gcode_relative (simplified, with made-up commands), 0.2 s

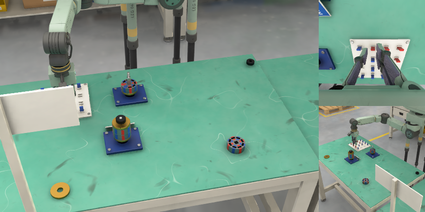R 621 -453 68, 0 1 -100, -2 -100 -1, 23. Base. Camera 1831 -388 1088, -73 16 -67, 21 98 0

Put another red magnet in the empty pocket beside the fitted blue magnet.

G91 G1 X0.3 Y-1.7 Z-15.3 A-0.4 B-0.1 C0.4 S23.1
